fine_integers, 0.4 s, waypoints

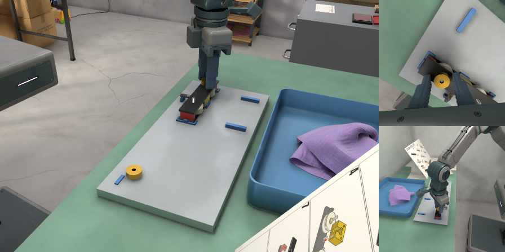R 528 314 59, 0 0 -100, 76 -65 0, 34. Camera 844 -314 394, -41 73 -55, 86 51 3
52755,31416,5905,28534,13102,-13,3390

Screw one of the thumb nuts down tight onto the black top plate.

52753,31411,5900,28550,13066,-15,1090
